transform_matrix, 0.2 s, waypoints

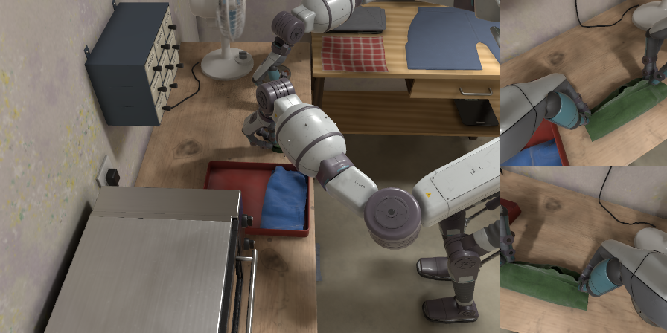R 765 -227 867, -33 29 -90, 93 -9 -36, 0, tips 20 50 154, 27 65 155, 6 60 154. L 767 -25 869, -39 -19 -90, -92 11 37, 0, tips 20 -50 154, 31 -63 155, 6 -63 154. Base. Camera 700 984 1855, 9 -67 -74, -100 -9 -4
right matrix: 0.188 0.927 -0.326 0.765 0.953 -0.091 0.289 -0.227 0.238 -0.365 -0.900 0.867; gripper: 0.000; thumb: 0.020 0.050 0.154; index: 0.027 0.065 0.155; middle: 0.006 0.060 0.154
left matrix: -0.031 -0.921 -0.389 0.767 -0.976 0.112 -0.186 -0.025 0.215 0.373 -0.902 0.869; gripper: 0.000; thumb: 0.020 -0.050 0.154; index: 0.031 -0.063 0.155; middle: 0.006 -0.063 0.154
base: 0.000 0.000 0.000

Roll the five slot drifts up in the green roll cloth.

right matrix: 0.174 0.925 -0.338 0.769 0.957 -0.077 0.281 -0.227 0.234 -0.372 -0.898 0.864; thumb: 0.024 0.074 0.144; index: 0.028 0.046 0.148; middle: 0.007 0.054 0.151
left matrix: -0.031 -0.921 -0.388 0.772 -0.976 0.111 -0.186 -0.025 0.215 0.373 -0.903 0.867; thumb: 0.024 -0.075 0.144; index: 0.028 -0.046 0.149; middle: 0.007 -0.057 0.151
